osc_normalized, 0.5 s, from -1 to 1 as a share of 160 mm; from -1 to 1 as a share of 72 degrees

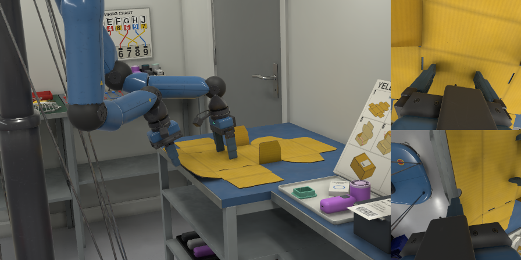R 337 -28 27, 32 0 -95, 95 0 32, 0. L 536 28 17, 14 0 -99, 0 -100 0, 93. Base. Camera -187 -1658 534, 33 91 -23, 93 -35 -6

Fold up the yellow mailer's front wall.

[0.125, -0.004, 0.138, -0.004, -0.235, -0.001, 0.99, 0.000, 0.000, 0.000, 0.000, 0.000, 0.000, -1.00, 0.000, 0.000, 0.000]
